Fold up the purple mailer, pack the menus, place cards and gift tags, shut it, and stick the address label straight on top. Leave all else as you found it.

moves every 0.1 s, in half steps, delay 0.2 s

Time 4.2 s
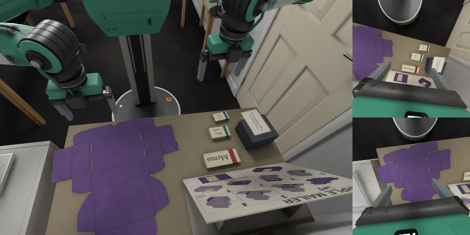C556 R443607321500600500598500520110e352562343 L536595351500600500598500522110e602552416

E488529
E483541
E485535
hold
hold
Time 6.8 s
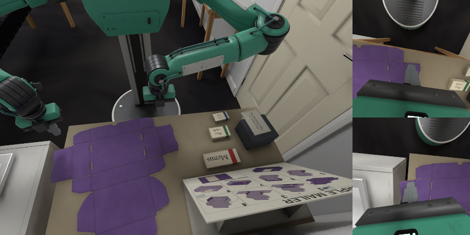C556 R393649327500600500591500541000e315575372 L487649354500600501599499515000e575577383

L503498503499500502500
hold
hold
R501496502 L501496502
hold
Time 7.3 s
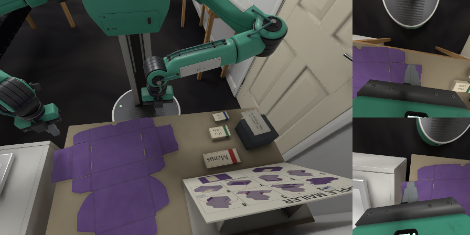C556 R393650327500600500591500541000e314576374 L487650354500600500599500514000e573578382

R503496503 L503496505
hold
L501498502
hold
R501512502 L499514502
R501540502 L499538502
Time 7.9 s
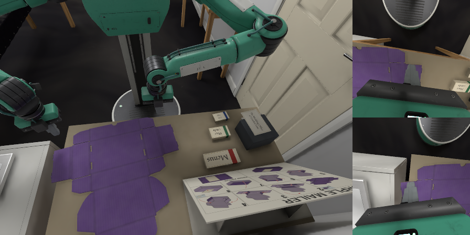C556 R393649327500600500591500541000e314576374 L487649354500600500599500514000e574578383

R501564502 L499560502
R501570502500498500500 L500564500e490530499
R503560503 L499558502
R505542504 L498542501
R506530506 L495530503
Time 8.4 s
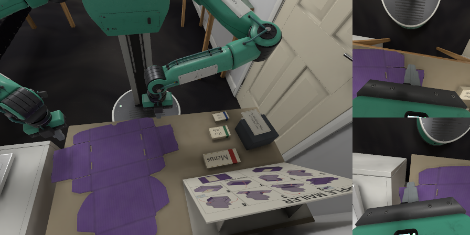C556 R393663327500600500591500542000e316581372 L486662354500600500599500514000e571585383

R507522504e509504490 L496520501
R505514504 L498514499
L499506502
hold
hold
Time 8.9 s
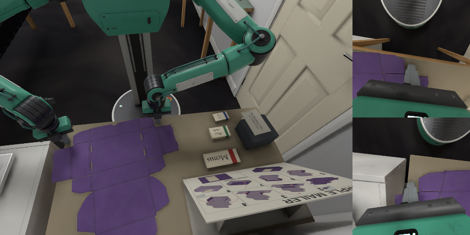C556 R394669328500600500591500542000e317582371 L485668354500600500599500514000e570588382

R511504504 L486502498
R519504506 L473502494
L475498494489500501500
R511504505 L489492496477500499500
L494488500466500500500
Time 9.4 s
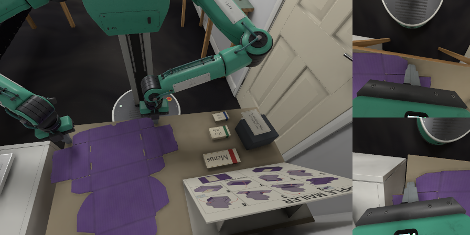C556 R395669328499600500591501541000e318583370 L482668353501600497599499514000e567589381

L494484500462500501500e508494502
L492482500462498507500
L490480499464494514500
L486480498471492525500
L482478497479492533500
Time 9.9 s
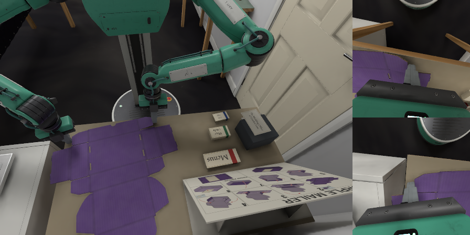C556 R395669328499600500591501541000e318583370 L481665353500594467598506517000e570589383

L478476495488492538500e540520540
L474476496499494537500e532510531
L464476493513496533500e515500513
L459478492524498524500e497486491
L457480489529504513500
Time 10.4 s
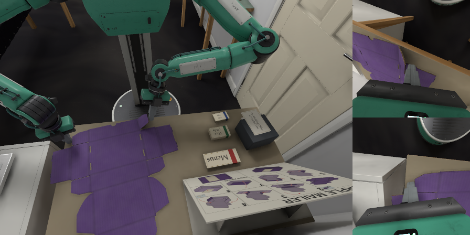C556 R396669328499600500591501541000e318583370 L476659352476589461591535523000e578593391

L454488488532510504500
L452498487531510493500
L452510487528508483500
L455520488522506475500
L463530491517502472500
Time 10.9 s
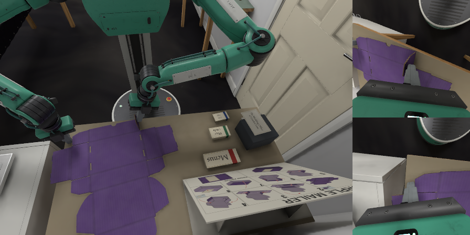C556 R396669328499600500591501541000e318583370 L463658348474596488592528527000e565588379

R513504506 L475532494510500474500e417498462
R519502508499500498500 L486530498507500477500e435498474
R519498506490500493500 L494524500503500484500e457502485
R513492504480500490500 L499518502500500492500e475506492
R507486504471500485500 L501508502
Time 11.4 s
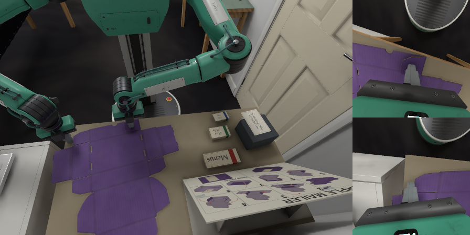C556 R397669328501600497591500541000e318583370 L456666346496600499596505528000e546587370

R509484505469500480500 L501508502
R509484505470502474500
R511482505476504470500
R515478507490508465500
R519478508501508463500
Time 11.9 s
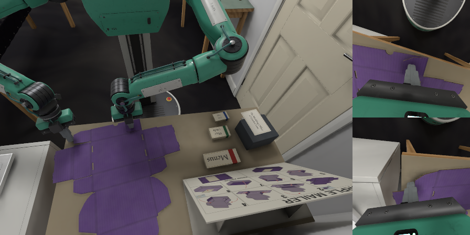C556 R398666329516595474592495540000e311582379 L457666346497600499596503528000e545587370

R522476509511508464500
R526476510518506468500
R536474513527504479500
R543476515534502492500e525500460
R548480515534496504500
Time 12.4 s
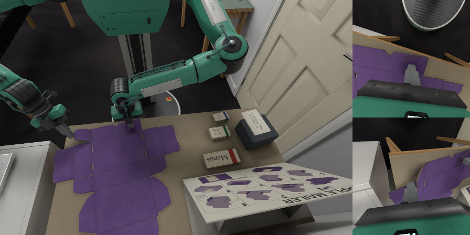C556 R402661330541588477589466531000e305579388 L457666346497600499596503528000e545587369

R550486515529490515500
R551498518522490524500
R552510516516492530500
R546522514506494533500
R538530512498498533500
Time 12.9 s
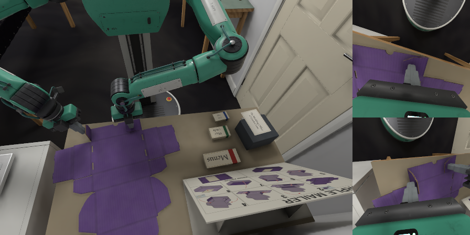C556 R415658334531595503591469526000e315581374 L457666346497600499596503528000e545587370

R527532508496500528500
R517530507495500524500
R509524505495500515500
R505518504496500507500
R502510501499500504500
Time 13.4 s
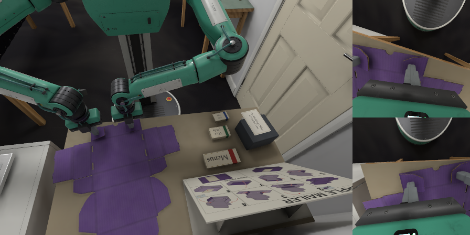C556 R422666336506600502596494528000e331586359 L457666346497600499596503528000e545587369

R500496500e506494494 L499500502
R494458500e492476500 L506462502
R488416492e480458504 L516420501
R480412469498496499500e484456504 L538412485500504500500
R475436440498492501500 L559436464501508498500
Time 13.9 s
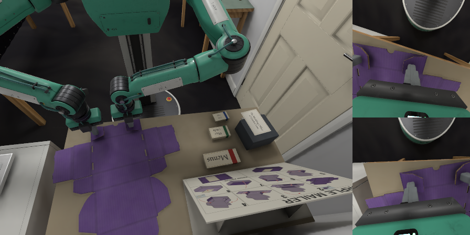C556 R422662336503600501596497528000e333585357 L457661346497600499596503528000e545586369

R473472412499488502500 L577472440501510498500
R471498397501488504500 L585498428501512498500
R470510393499488504500 L586512426501512496500
R470516394497488503500 L583518427501512496500e524498511
R471526397498492501500e535506475 L581526428499508498500e514504509
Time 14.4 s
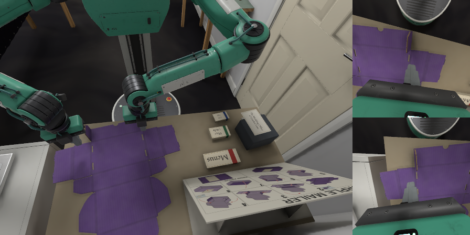C556 R414652312501600501593499537000e332578356 L477651330499600500598501519000e558577373

R473538398498496501500 L579536428498504499500e510514507
R477546399498498501500 L576548431
R479548410 L570548436
R488532444 L543530461
L516510488
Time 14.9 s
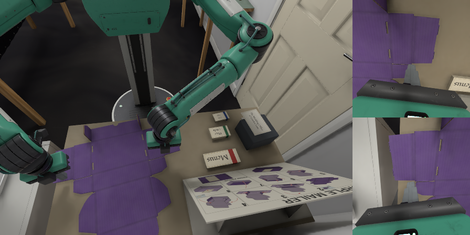C556 R407662285500600501591500541000e343582350 L498662311500600501599500515000e561581375

hold
R501498504
hold
hold
hold
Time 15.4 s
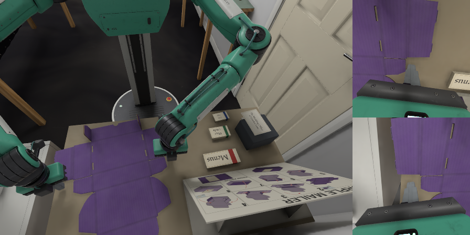C556 R406664283500600500591500541000e344583349 L500663310500600500599500515000e561582375

hold
R503498503
hold
hold
hold
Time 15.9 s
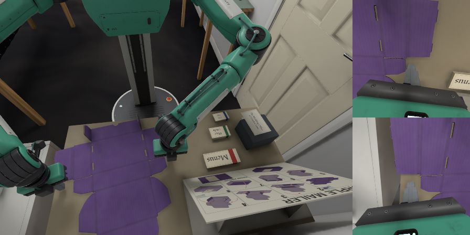C556 R406664283500600500591500541000e345583349 L500663310500600500599500515000e561582375

R508510502 L502512499500502500500
R516524501 L503524497
R516528501 L501528496
R511520504 L497522497
R513510506 L484510499
R516506509 L472506496498500499500
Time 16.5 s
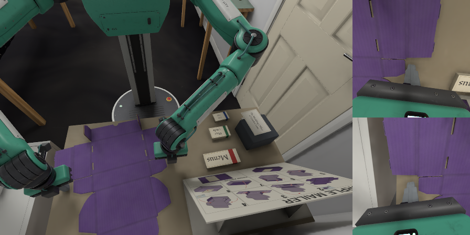C556 R409669282500600500591500541000e347586348 L500668308500600500599500514000e559585375

R515506507 L476500495490500499500
L486494498477500499500e513488504
L489490501466500500500e528484511
L489486501461500503500e533486514
L487482500462498509500e538496520
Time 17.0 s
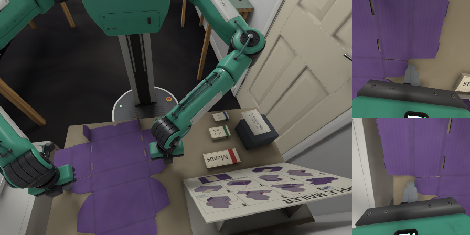C556 R410669283499600500591501541000e348586348 L497668308503599489599499515000e560583375

L485480500464496514500
L482480499471494525500
L478478497481492534500
L474478496490492539500
L468478494498494539500
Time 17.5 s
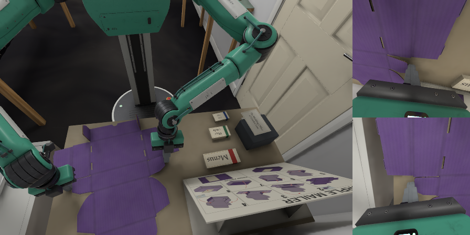C556 R410669283499600500591501541000e348586348 L496664307494592461597515519000e571584382

L460478494513496533500e499506502
L457478491524500524500e475494480
L454478488529506513500
L454488488532510504500
L450498487531510493500
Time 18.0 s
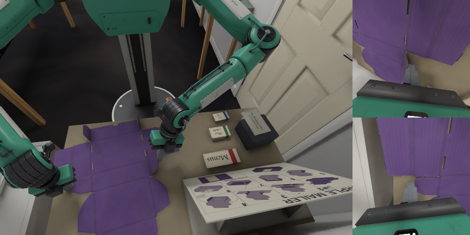C556 R410669283499600500591501541000e348586348 L488658305472590466589537525000e572585383

L449510489528508483500
L455520490522504475500
R507506504 L463528491517502472500
R513506506 L475532494511500472500
R519506506 L486530498505500476500
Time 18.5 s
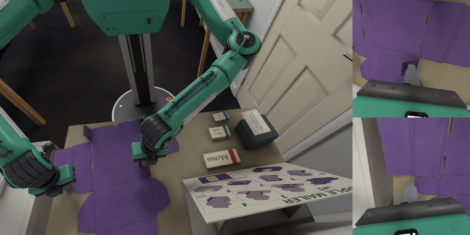C556 R410669283499600500591501541000e348586348 L474660302481598494594519528000e545585369

R521500506492498493500 L494524500503500484500e449502489
R517494507479498487500 L500518500500500492500e467502492
R510490507472500483500 L502510501
R509486505469500480500e449496528
R511484504470502474500
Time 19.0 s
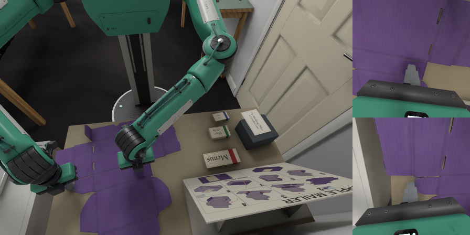C556 R412668283504599490591500541000e343586351 L471666301497600499596503528000e534584366

R513480504476506470500
R515478507490508465500
R519478508502508461500
R524478510512508462500
R528478511518506468500
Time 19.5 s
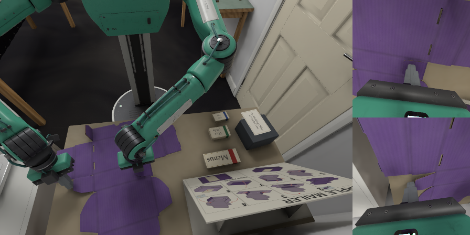C556 R413665284524592470592488538000e332586358 L471666301497600499596503528000e534584366

R537476516527504481500
R545478516533500494500
R548478515534494504500
R550486515529490513500e568488450
R552498516522490524500
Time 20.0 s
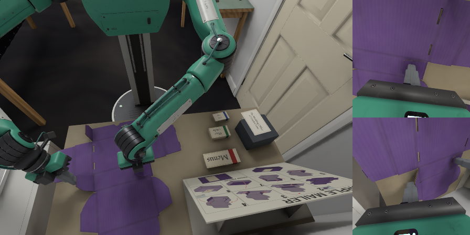C556 R420659286542589486589462527000e332587358 L471666301497600499596503528000e534584366

R552510516515492532500
R548522515506496533500
R538530512498498533500
R527532508495500530500
R517532507494500525500
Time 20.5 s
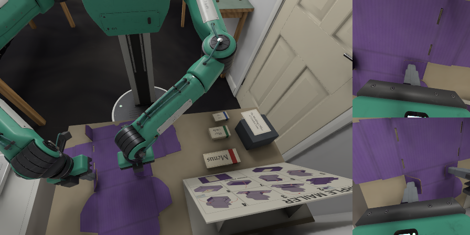C556 R433660290522597505593477527000e351585346 L471666301497600499596503528000e534584366

R509526505495500515500
R504518501498500508500
R502510501
R500502500 L499504502
R496472499e494482498 L503476503
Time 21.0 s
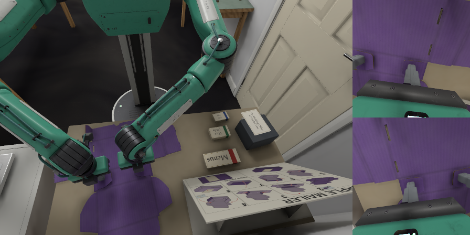C556 R438667291504600501596496528000e362585342 L471666301497600499596503528000e534584366

R490438499 L509440505
R490412499 L513414506
R491414503 L512414508
R495446503 L508448507
L504482501
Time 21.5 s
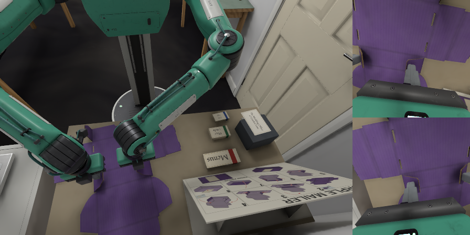C556 R436654291504600501596496528000e357578342 L472653301497600499596503528000e540577366

L502500501
hold
hold
L501498504500500500500
R501496502 L501498502
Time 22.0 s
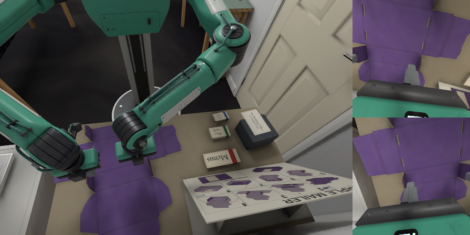C556 R435650290504600501596496528000e357577342 L473649301497600499596504528000e540576366

R502498501500500500536 L503498505498500499536
R499496498510500503500 L498492533489500496500e522484505
R496496493520498508500 L495486565475500492500e541464508
R495492490524498510500 L494480582467500490500
R495492490526500510500 L493482586467498490500
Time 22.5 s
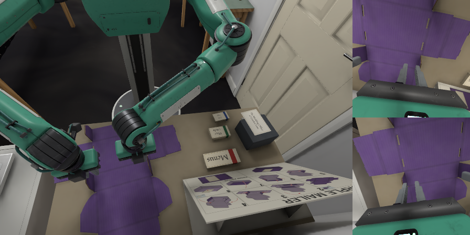C556 R435650290502600506596496528036e361577341 L473648305499600493596503528036e545571367

R493492489526500510500 L491482583467498490500
R493494489526500510500 L490488581467500490500
R493494489526498510500 L494490575467500490500
R495494490526498510500 L492494575468500488500e483490493
R494502492526500510500 L492500575468498488500e468498488
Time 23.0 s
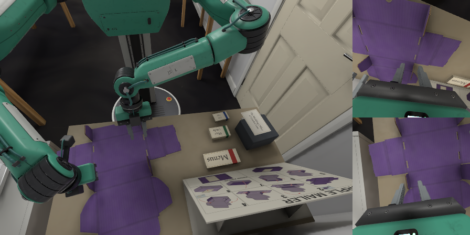C556 R433648286493595530596498528036e376578338 L470644327508593463596502527036e551565369

R493514496522500509500 L491504570468498488500
R493524502515500507500 L494508567468498488500
R496530507510500503500e553520504 L492510567467500490500e445522483
R495536509 L492524552473500492500e445530487
R496540511501500502500 L497542530481500494500e458542493
